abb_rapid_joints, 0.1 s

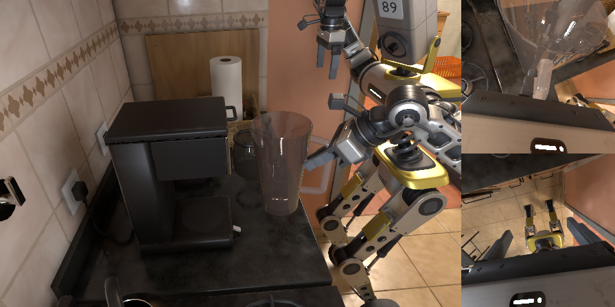R joints 148 19 -97 96 145 -96 77, 281 -23 304, 0 0 -100, 0 -100 0, 110. L joints 66 86 -32 105 107 -80 -10, 437 379 236, 59 -37 -72, -53 -85 0, 16. Torso joints 368. Camera 631 908 610, -3 -84 -54, -100 7 -4
T_ROB_R: MoveAbsJ [147.8,18.6,-97.3,96.1,145.5,-96.4,77.1], vmax, fine, tool0;
T_ROB_R: g_MoveTo 110.0;
T_ROB_L: MoveAbsJ [66.1,86.4,-31.7,104.6,106.9,-80.5,-10.4], vmax, fine, tool0;
T_ROB_L: g_MoveTo 15.8;
Set_torso [367.6];

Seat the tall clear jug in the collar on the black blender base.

T_ROB_R: MoveAbsJ [147.8,18.7,-97.3,96.2,145.5,-96.4,77.2], vmax, fine, tool0;
T_ROB_L: MoveAbsJ [70.4,83.0,-28.9,103.3,105.7,-86.4,-7.7], vmax, fine, tool0;
T_ROB_L: g_MoveTo 0.0;
